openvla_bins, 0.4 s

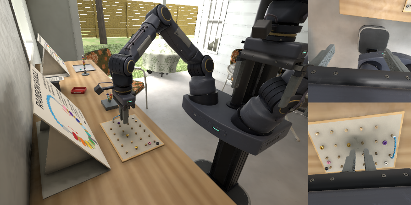R -121 67 690, -5 88 47, -53 -43 74, 18. L 254 -27 419, -5 88 47, -53 -42 74, 110. Base. Camera 466, 5 -88 -47

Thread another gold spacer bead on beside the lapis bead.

137 158 122 128 128 128 41 128 128 128 128 128 128 255 128 128 128
